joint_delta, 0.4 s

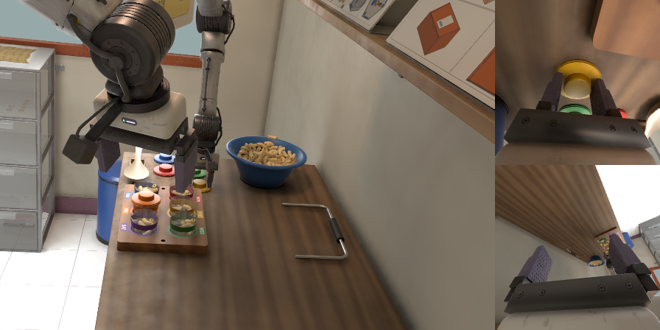R joints 46 114 -70 123 113 -60 -84, 255 -506 472, 2 31 -95, -100 7 0, 94. L joints -9 62 -74 94 11 -31 4, 67 416 21, 0 -1 -100, -93 -36 0, 48. Torso joints 629. Base. Camera 503 -1142 775, -17 91 -39, 96 24 13

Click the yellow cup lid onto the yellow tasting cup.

L500500500500501497499494 B500500500
